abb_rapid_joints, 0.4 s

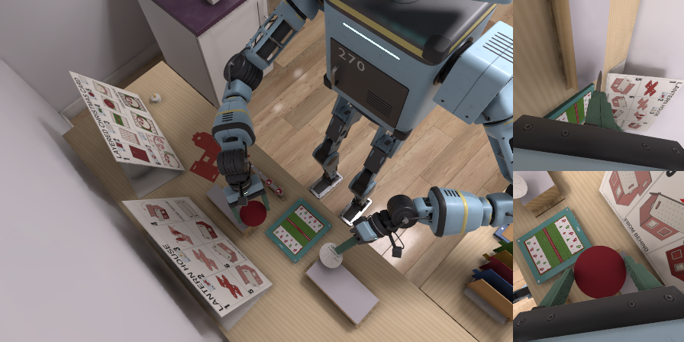R joints 64 13 -62 69 -116 69 -26, 549 -3 899, 16 43 -89, 95 -33 1, 85. L joints 15 57 -38 121 8 -39 -41, 445 260 902, 79 -26 -55, 53 -17 83, 0. Torso joints 514. Camera 705 331 1974, -22 -36 -91, -73 68 -10
T_ROB_R: MoveAbsJ [64.0,12.9,-61.9,69.2,-116.3,68.6,-26.2], vmax, fine, tool0;
T_ROB_R: g_MoveTo 84.9;
T_ROB_L: MoveAbsJ [15.0,56.5,-38.2,121.0,7.7,-39.3,-41.2], vmax, fine, tool0;
T_ROB_L: g_MoveTo 0.0;
Set_torso [514.2];

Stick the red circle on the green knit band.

T_ROB_R: MoveAbsJ [62.4,7.3,-66.4,74.6,-123.1,69.0,-14.2], vmax, fine, tool0;
T_ROB_R: g_MoveTo 83.1;
